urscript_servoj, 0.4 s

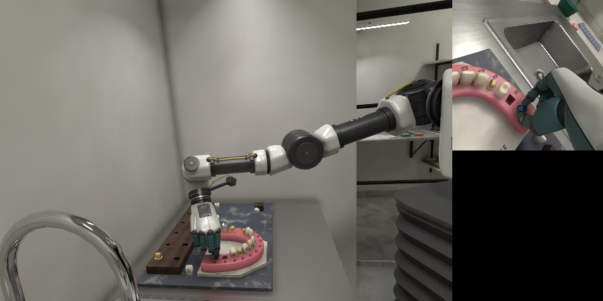R joints 68 12 23 42 -98 -100, 596 -250 69, 0 2 -100, -3 100 2, 4, tips 15 33 124, 16 59 126, 6 44 69, -10 41 62, -22 41 56. Torso joints 442. Base. Camera 663 427 486, -18 -96 -19, -98 20 -9
servoj([1.1832, 0.2021, 0.3934, 0.7281, -1.7082, -1.7394])
rq_move(246)
set_thumb([0.015, 0.033, 0.124])
set_index([0.016, 0.059, 0.126])
set_middle([0.006, 0.044, 0.069])
set_ring([-0.010, 0.041, 0.062])
set_little([-0.022, 0.041, 0.056])
set_torso([0.442])
set_base([0.000, 0.000, 0.0000])

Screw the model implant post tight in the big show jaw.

servoj([1.1978, 0.2007, 0.3622, 0.7234, -1.6956, -1.7502])
rq_move(255)
set_thumb([0.003, 0.037, 0.124])
set_index([0.027, 0.056, 0.126])
set_ring([-0.010, 0.042, 0.062])
set_little([-0.021, 0.041, 0.055])
set_base([0.000, 0.000, 0.0002])
